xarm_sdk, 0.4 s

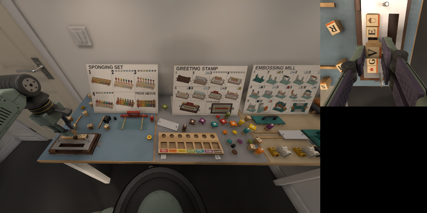R 504 423 107, -1 -2 -100, -100 0 1, 23. Base. Head 0 46. Camera 237 0 540, 70 0 -72, 0 -100 0
arm.set_servo_cartesian([504.1, 422.8, 106.9, 179.7, -0.9, -90.2])
arm.set_gripper_position(165)
base.move(0.0, 0.0, 0.0)
head.move(0.0, 45.8)

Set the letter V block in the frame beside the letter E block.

arm.set_servo_cartesian([505.1, 423.8, 93.9, 179.8, -0.5, -90.3])
arm.set_gripper_position(131)
base.move(0.0, 0.2, 0.0)
